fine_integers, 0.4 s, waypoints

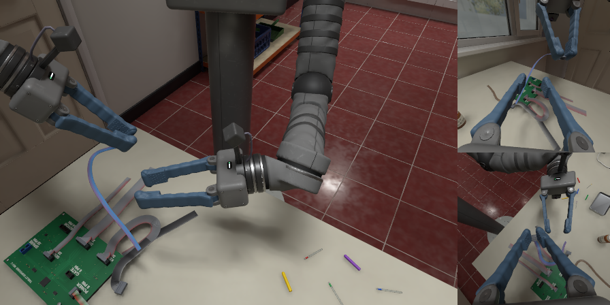R 565 -82 243, -21 59 -78, 92 38 4, 11. L 620 -32 185, 22 -97 -14, -97 -20 -16, 36. Camera 913 159 593, -69 -13 -71, -17 98 -1
56528,-8160,24295,-13974,-21250,-5402,1117,62003,-3204,18464,14150,-13237,14017,3593

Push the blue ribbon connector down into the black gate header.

56186,-7989,24359,-12676,-20776,-6104,666,62441,-3391,18168,14152,-13211,14125,3593
